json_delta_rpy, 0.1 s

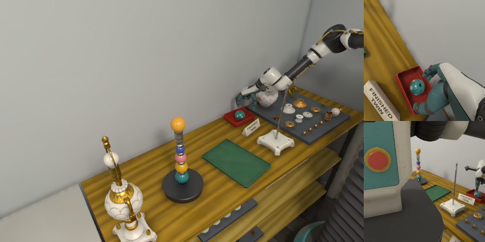R 305 -683 112, 0 0 -100, 73 -68 0, 67, tips 15 6 124, 24 88 125, 7 88 125, -10 40 66, -22 39 59. Base. Camera 950 343 855, -20 -79 -58, -96 29 -6

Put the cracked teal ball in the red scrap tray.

{"done": true}
